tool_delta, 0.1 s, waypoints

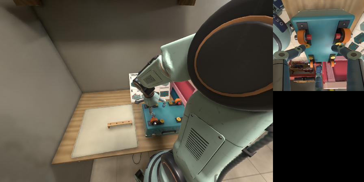R 129 495 357, 39 92 5, 39 -22 90, 80, tips 0 -48 147, 42 24 147, -41 24 147. Base. Camera 757, 0 69 72, 100 0 0

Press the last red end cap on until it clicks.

R487479501498494499501t500499500i500500501m500500500 B499500500
